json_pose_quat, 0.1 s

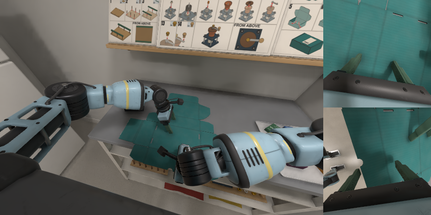R 372 -4 20, 38 14 -91, 92 -1 39, 99. L 560 57 18, 0 -38 -93, -100 0 0, 85. Base. Head 14 44. Camera 168 20 516, 70 17 -69, 24 -97 0
{"right": {"position": [0.372, -0.004, 0.020], "rotation": [0.091, 0.684, 0.699, 0.188], "gripper": 0.099}, "left": {"position": [0.560, 0.057, 0.018], "rotation": [0.136, 0.694, -0.694, 0.136], "gripper": 0.085}, "base": [0.000, 0.000, 0.000], "head": [0.242, 0.761]}

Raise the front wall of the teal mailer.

{"right": {"position": [0.387, -0.004, 0.029], "rotation": [0.090, 0.684, 0.699, 0.188]}, "left": {"position": [0.560, 0.057, 0.006], "rotation": [0.137, 0.695, -0.694, 0.131], "gripper": 0.086}, "head": [0.239, 0.761]}
